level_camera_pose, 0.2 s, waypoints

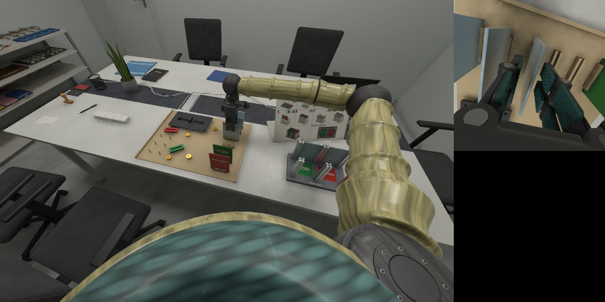R 24 595 657, 0 100 0, -27 0 -96, 28. Base. Head -15 51. Camera 713, 0 78 63, 100 0 0
R506649414500600500473500404028 B500500500 E500500

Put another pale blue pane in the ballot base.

R506649414500600500473500404000
